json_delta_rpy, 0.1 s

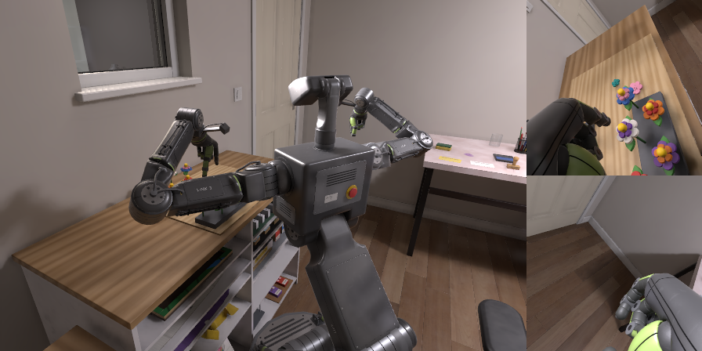R 336 -456 236, 0 0 -100, 77 -64 0, 19, tips 17 23 106, 17 71 108, 6 43 74, -10 40 66, -21 39 60. L 276 284 232, 0 1 -100, -74 67 0, 71, tips 15 12 123, 15 -105 124, 7 -43 74, -10 -40 66, -21 -39 59. Base. Camera -681 633 637, 79 -47 -40, -50 -86 1

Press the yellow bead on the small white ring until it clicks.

{"done": true}
